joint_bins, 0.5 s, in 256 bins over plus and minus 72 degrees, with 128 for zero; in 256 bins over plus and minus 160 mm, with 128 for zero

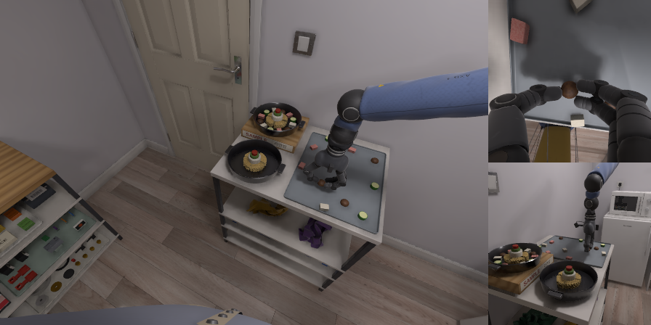R joints 101 25 -123 105 -60 2 -102, 720 -101 40, 0 0 -100, -1 -100 0, 20, tips 0 -24 159, 15 20 161, -15 19 160. Torso joints 728. Camera 131 19 742, 63 22 -75, 32 -95 -1

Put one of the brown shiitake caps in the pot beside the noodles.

127 109 135 108 123 138 139 9 128 128 128 128 128 128 128 128 128 127
